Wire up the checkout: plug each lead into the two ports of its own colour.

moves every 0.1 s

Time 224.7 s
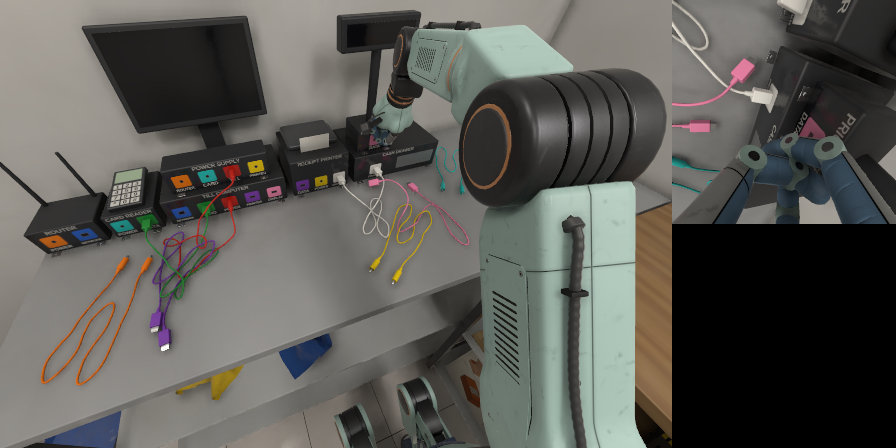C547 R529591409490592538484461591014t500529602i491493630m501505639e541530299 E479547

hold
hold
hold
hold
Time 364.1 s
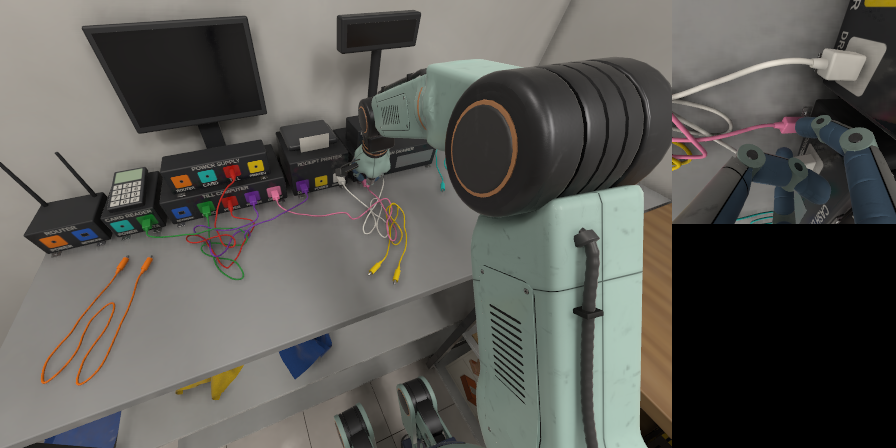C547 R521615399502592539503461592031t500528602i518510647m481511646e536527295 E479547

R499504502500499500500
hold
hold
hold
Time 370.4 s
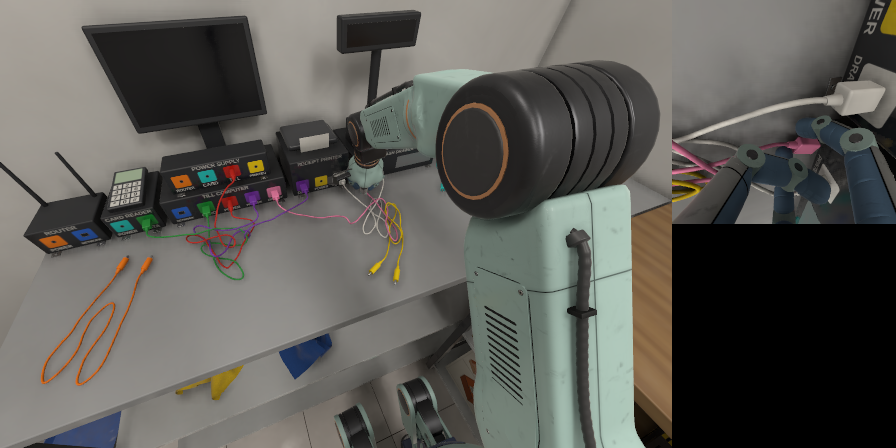C547 R518620396504592539509461592030t500528602i518511646m483510646e534527295 E479547

R504500502503496499500m499501500
R502500504
R501500506
R501500506
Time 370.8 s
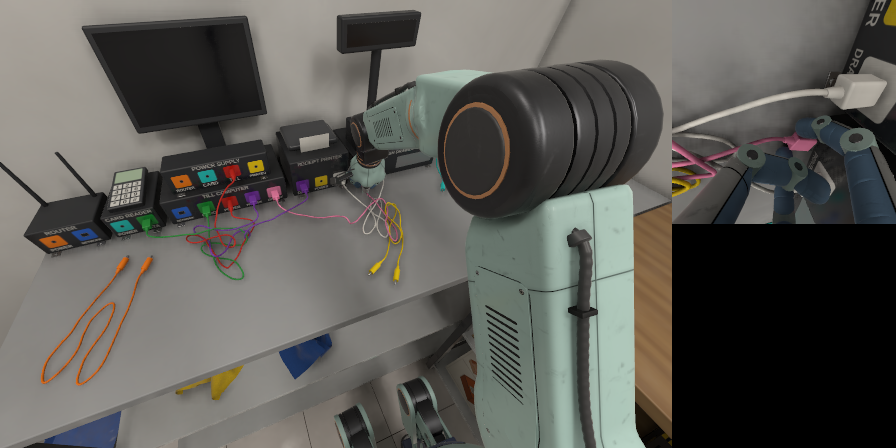C547 R519620398503591541506459591031t500528602i518511646m482511646e535527295 E479547

R500500505
R500500503
R500500501
hold
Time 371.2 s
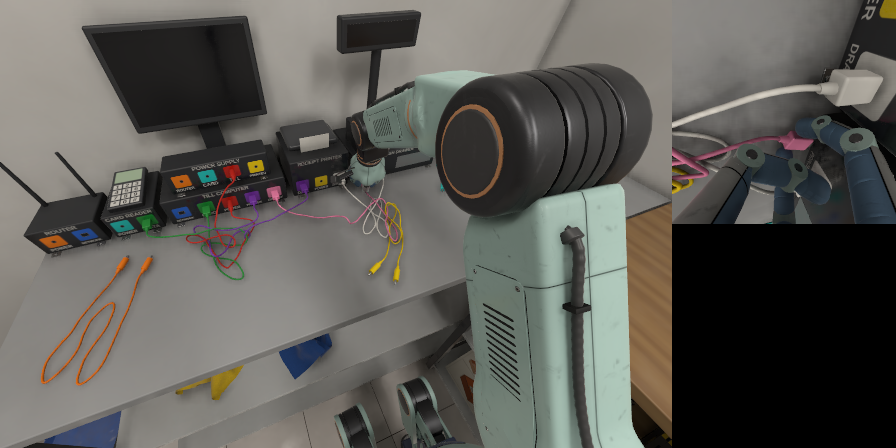C547 R519620399503591541506459591031t500528602i518511646m482511646e535528296 E479547

hold
hold
Ri492495500m508495500
Ri480488491m521488491
Ri480488490m521488490
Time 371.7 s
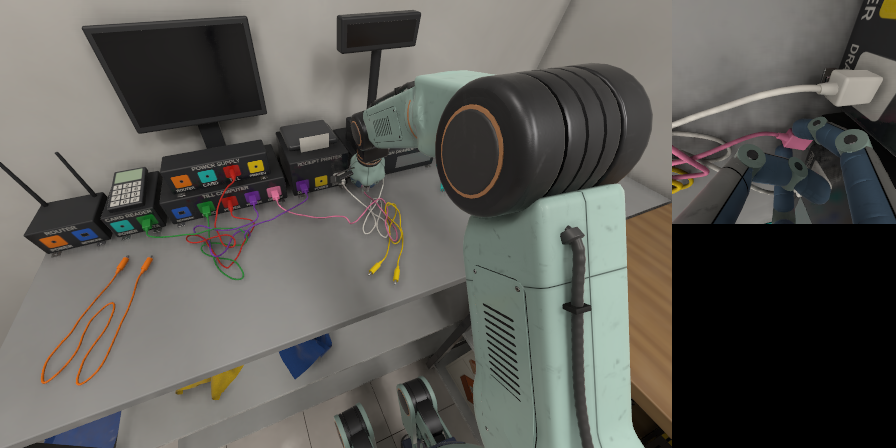C547 R519619399503591541506459591025t500528602i515508647m485507647e535528296 E479547

Ri476487483m525488483
Ri475491484m524492485
Ri475494485m523495486
R500501500i475497487m523498488
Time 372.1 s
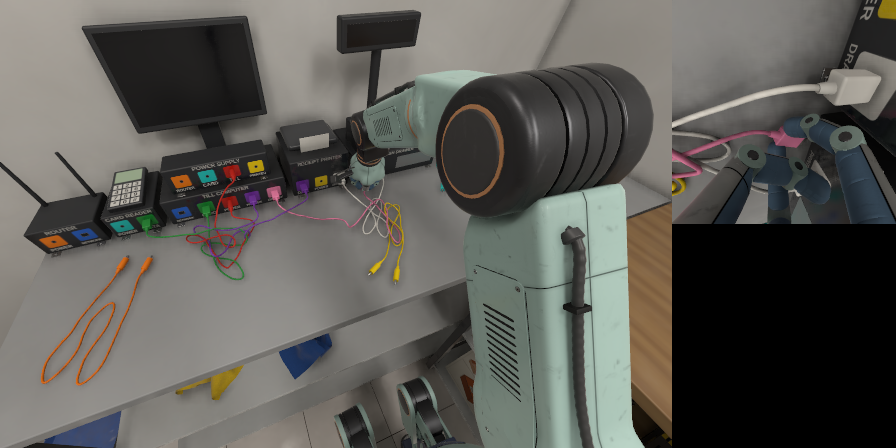C547 R519619399503591541506459591021t500528603i514500644m486500644e535528296 E479547

hold
hold
R501497499
R502492497
R504483494501499500500
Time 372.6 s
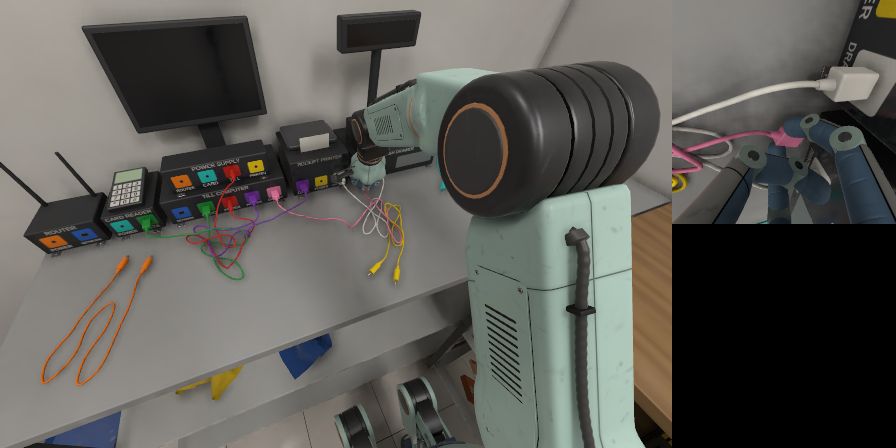C547 R519618398503591541506459591021t500528602i514500644m486500644e535527295 E479547

R507475493501497500500
R512470495500492500500
R516468498500486499500
R518468500500483499500
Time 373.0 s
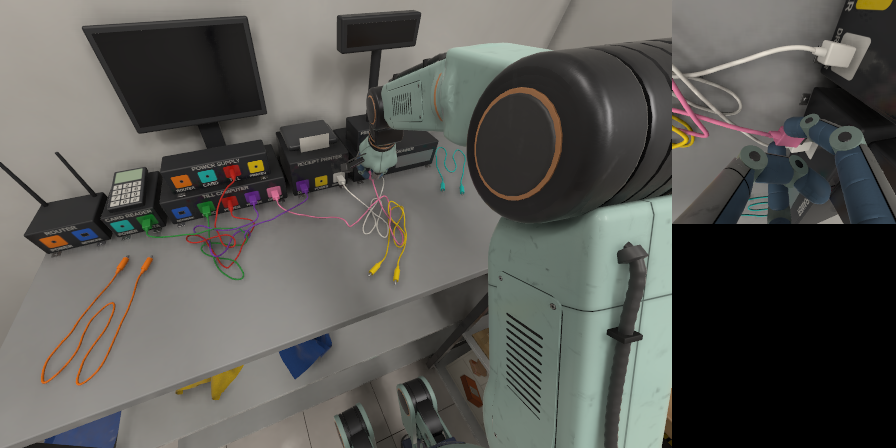C547 R524606396499591542495458591021t500528603i514500644m486500644e538522288 E479547

R518469502500483499500
R517471508501484499500
R515473513501485499500
R508483516500489499500
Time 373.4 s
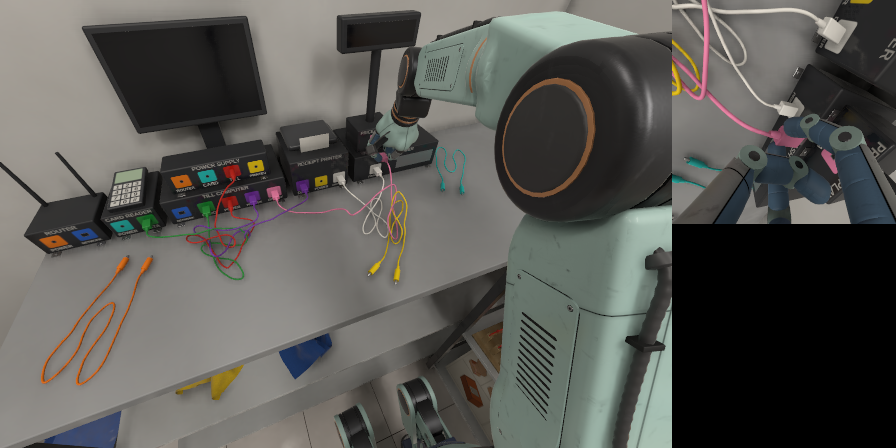C547 R531593399490590541473457586021t500528602i514500644m486500644e542521288 E479547

R501493517500493499500
R497499514
R497501509500499500500
hold
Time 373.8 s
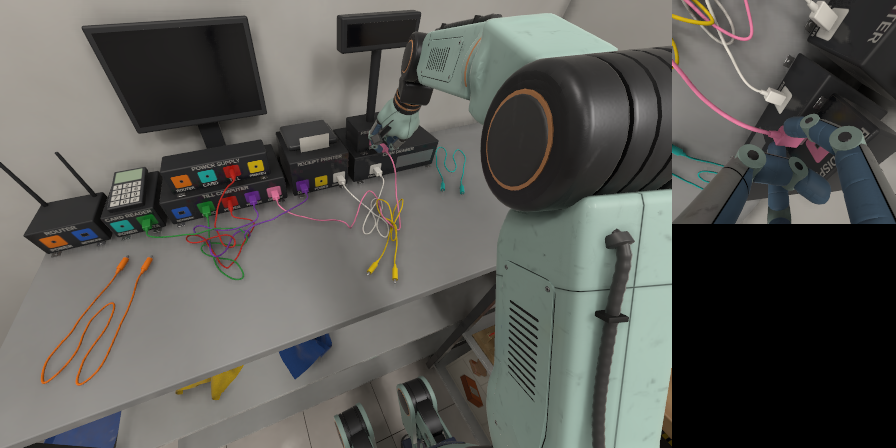C547 R531591404488591540467458585021t500528602i514500644m486500644e542525293 E479547

hold
R500500500501500500500
hold
hold
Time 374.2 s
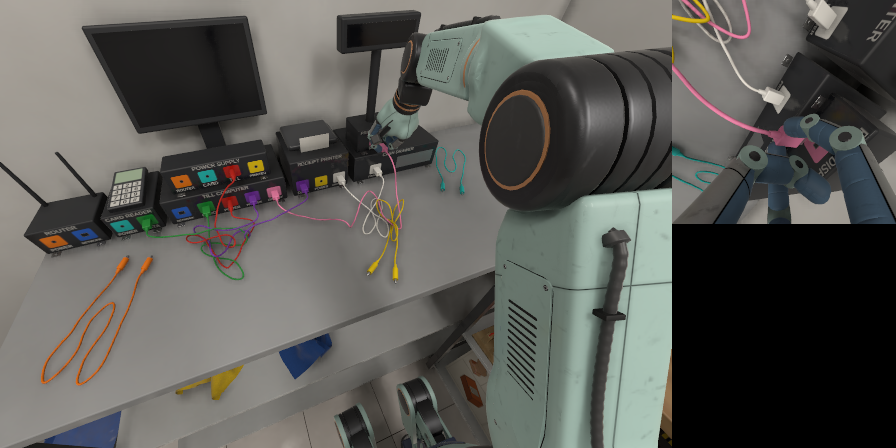C547 R531591405488590541467457584021t500528602i514500644m486500644e542525293 E479547

hold
R499499505498500502500
R497498509496501503500
R497499509
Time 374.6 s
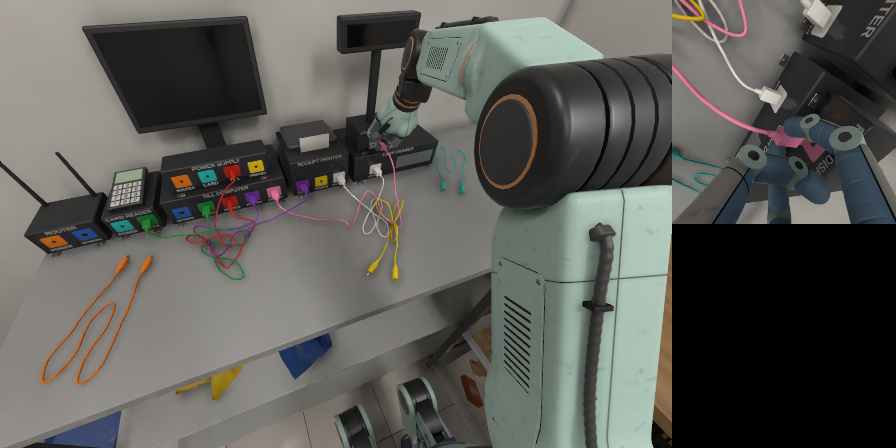C547 R530591407486591539468459586021t500528602i514500644m486500644e542527296 E479547

R497499507
R498499505
R499501504
R499500504
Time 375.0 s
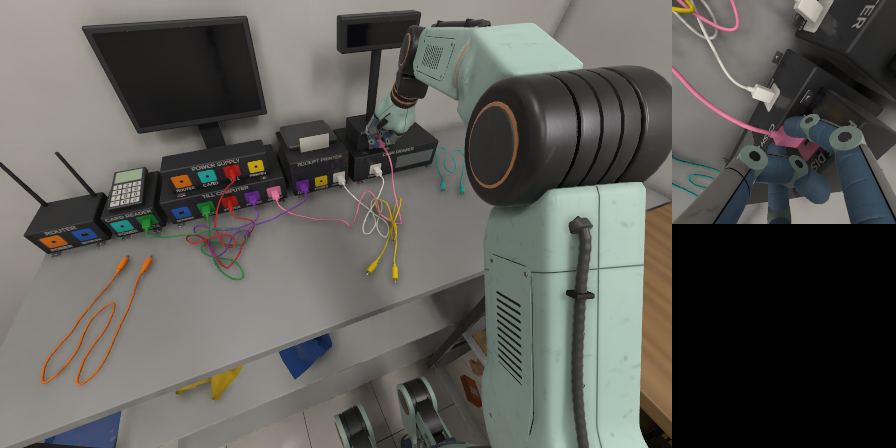C547 R529591409486591538469460586021t500528603i514500644m486500644e542529299 E479547

R498500504
R498500505501500501500
R498500505502500501500
R499500505503500501500
